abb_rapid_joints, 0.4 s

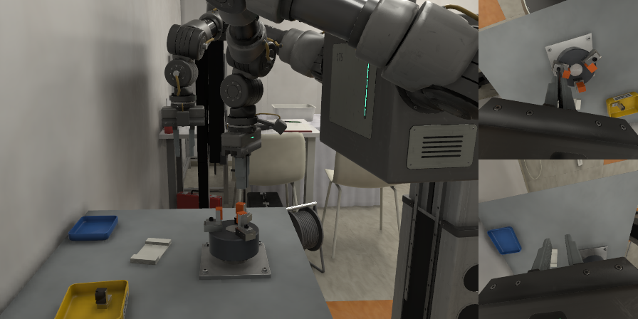R joints 118 43 -121 120 -71 12 -105, 460 -311 202, 0 0 -100, -100 3 0, 26. L joints 118 -21 -111 107 -53 17 5, 333 -104 173, 0 1 -100, 55 83 0, 4. Torso joints 725. Base. Camera 460 784 457, -13 -96 -25, -99 13 0
T_ROB_R: MoveAbsJ [118.2,43.2,-121.1,119.7,-70.8,12.3,-105.1], vmax, fine, tool0;
T_ROB_R: g_MoveTo 26.2;
T_ROB_L: MoveAbsJ [118.4,-21.2,-111.1,107.0,-52.5,16.9,5.0], vmax, fine, tool0;
T_ROB_L: g_MoveTo 4.3;
Set_torso [724.8];
Set_base [0.0,0.0,0.0];

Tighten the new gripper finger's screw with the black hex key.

T_ROB_R: MoveAbsJ [118.3,43.2,-121.1,119.6,-70.9,12.4,-105.2], vmax, fine, tool0;
T_ROB_L: MoveAbsJ [118.8,-21.8,-111.1,107.4,-51.9,16.5,-52.9], vmax, fine, tool0;
T_ROB_L: g_MoveTo 0.0;
